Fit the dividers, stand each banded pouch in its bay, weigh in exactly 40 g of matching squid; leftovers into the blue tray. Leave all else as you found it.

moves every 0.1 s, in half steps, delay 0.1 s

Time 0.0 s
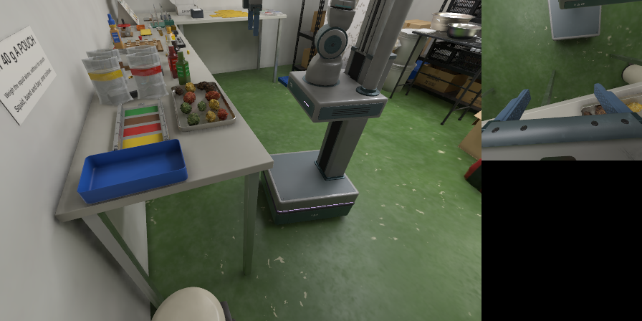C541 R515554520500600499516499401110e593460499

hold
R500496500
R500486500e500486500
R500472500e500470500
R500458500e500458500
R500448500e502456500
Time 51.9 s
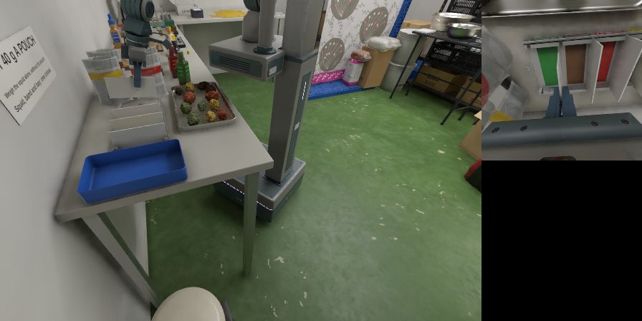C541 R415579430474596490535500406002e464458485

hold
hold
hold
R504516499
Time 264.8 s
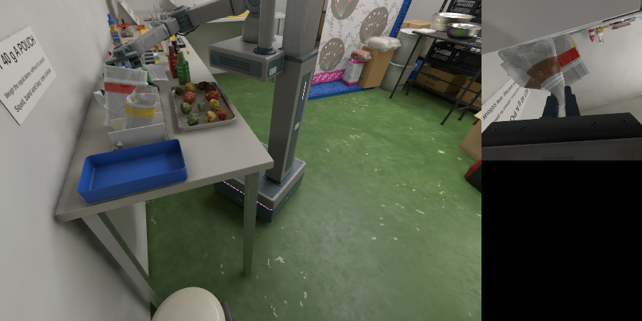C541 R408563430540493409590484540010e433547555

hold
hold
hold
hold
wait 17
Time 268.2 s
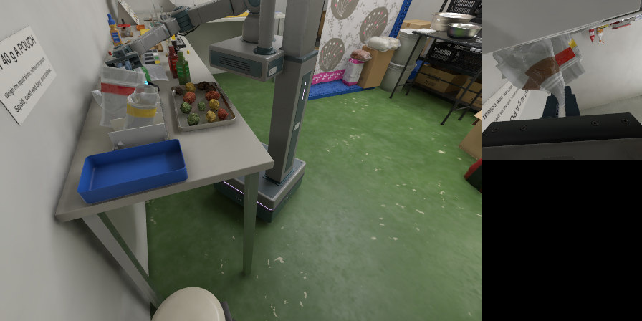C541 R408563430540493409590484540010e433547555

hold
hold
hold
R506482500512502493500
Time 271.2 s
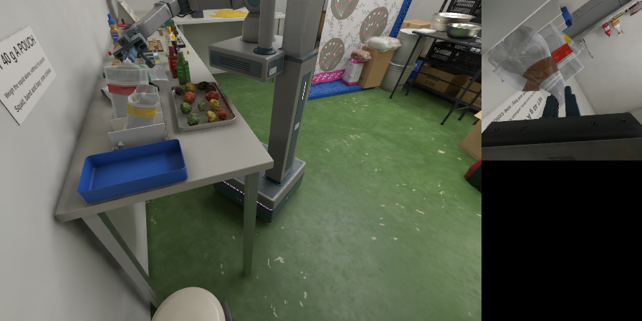C541 R415556428526509404588456520010e433529563

hold
hold
hold
hold
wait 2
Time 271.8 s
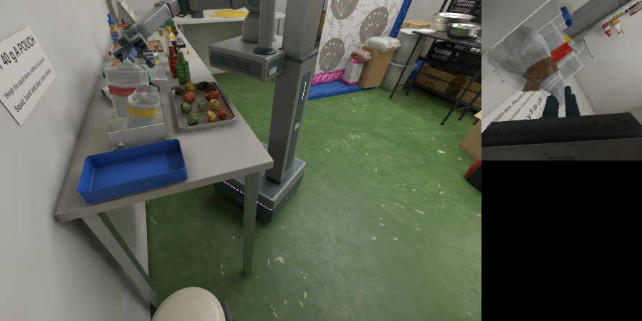C541 R415556428526509404588456520010e433529563

hold
hold
hold
hold
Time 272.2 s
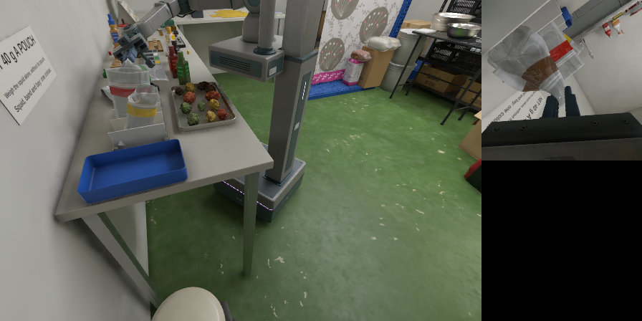C541 R415556428526509404588457520010e433529563

hold
hold
hold
hold
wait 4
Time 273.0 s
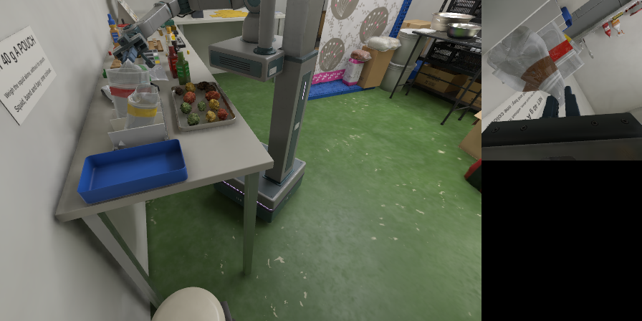C541 R415556428526509404588456520010e433529563

hold
hold
hold
hold
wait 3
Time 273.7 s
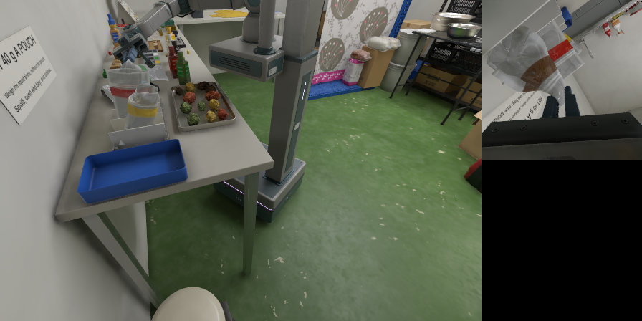C541 R415556428526509404588456520009e433529563

hold
hold
hold
hold
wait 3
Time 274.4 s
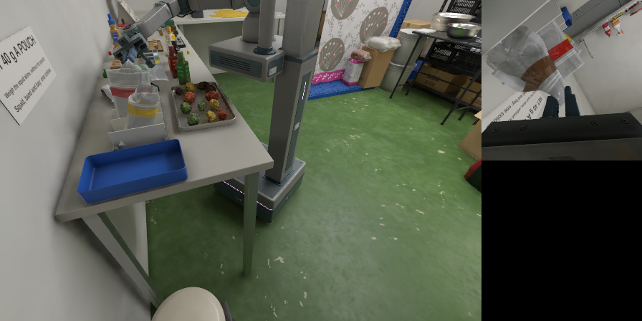C541 R415556428526509404588456520009e433529563

hold
hold
hold
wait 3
R499484502
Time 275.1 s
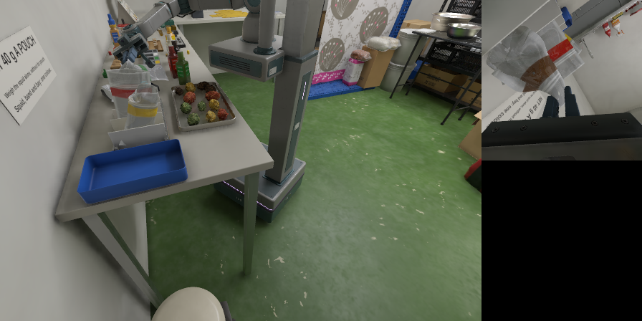C541 R415556428526509404588456520009e433529563

R499468502
R499460504
R501464504
R501478502
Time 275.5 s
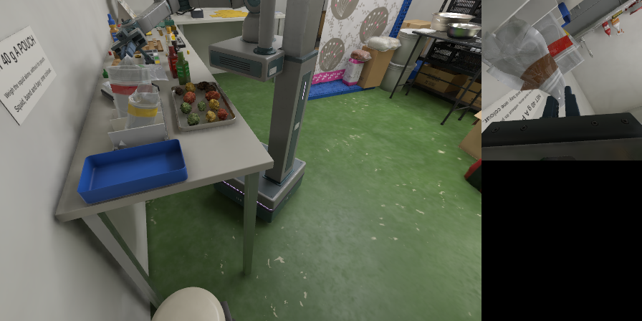C541 R415551428526509404588456520009e433526564

hold
hold
R500500500500500500497
hold
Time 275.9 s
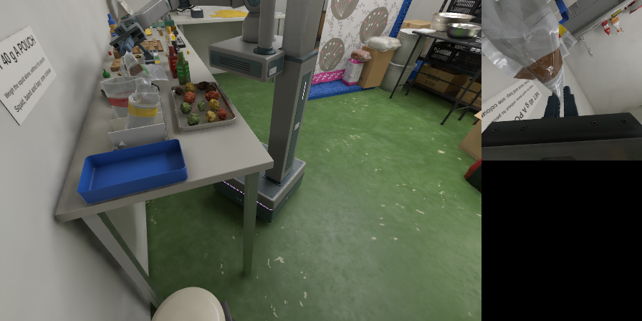C541 R415548429526509404588456520006e433524565

hold
hold
hold
hold
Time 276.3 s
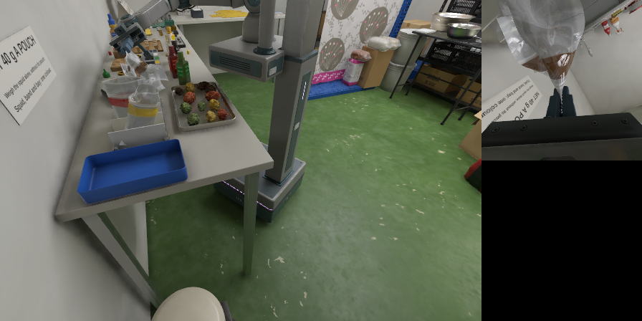C541 R415548429526509404588456520002e433524565

hold
hold
hold
hold
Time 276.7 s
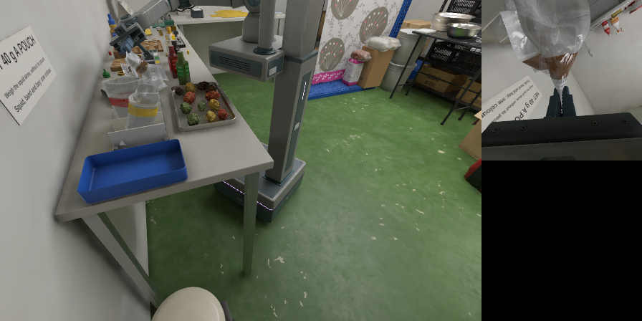C541 R415548429526509404588456520002e433524565

hold
hold
hold
hold
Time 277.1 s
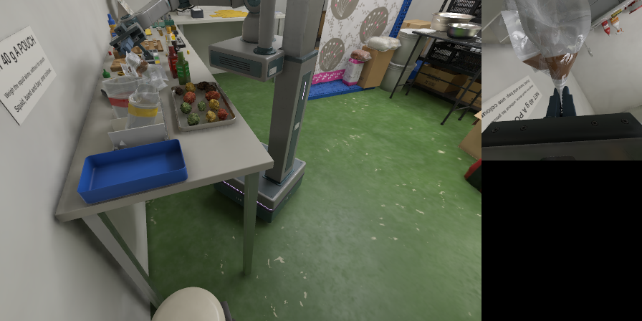C541 R415548429526509404588456520002e433524565

hold
hold
hold
hold
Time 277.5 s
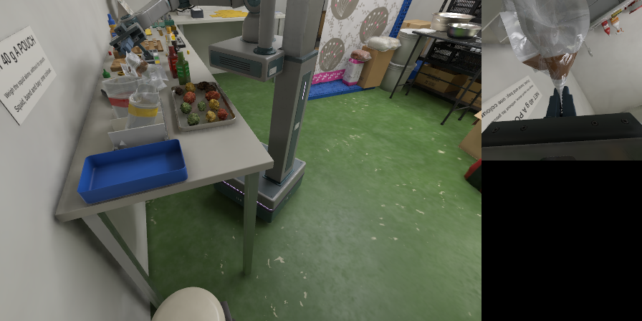C541 R415548429526509404588456520002e433524565

hold
hold
hold
hold
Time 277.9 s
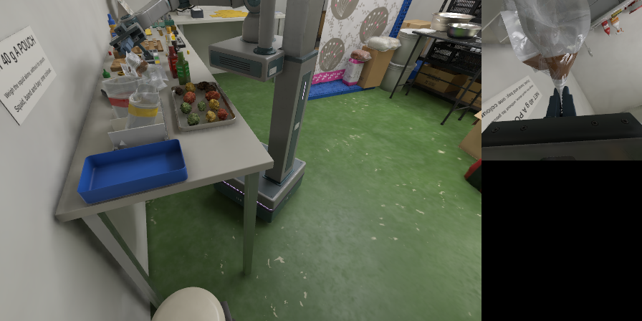C541 R415548429526509404588456520002e433524565

hold
hold
hold
hold
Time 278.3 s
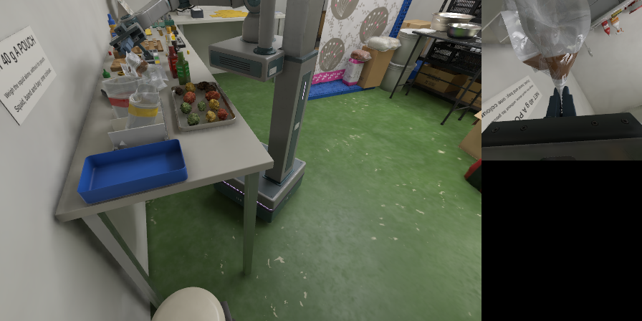C541 R415548429526509404588456520002e433524565

hold
hold
hold
hold
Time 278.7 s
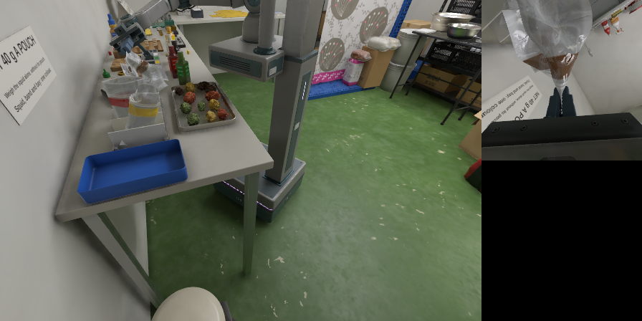C541 R415548429526509404588456520002e433524565

hold
hold
hold
hold
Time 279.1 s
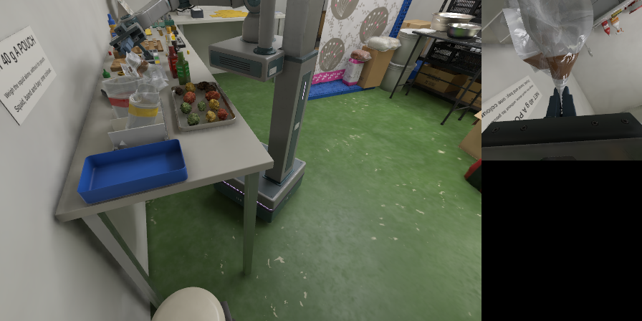C541 R415548429526509404588456520002e433524565

hold
hold
hold
hold
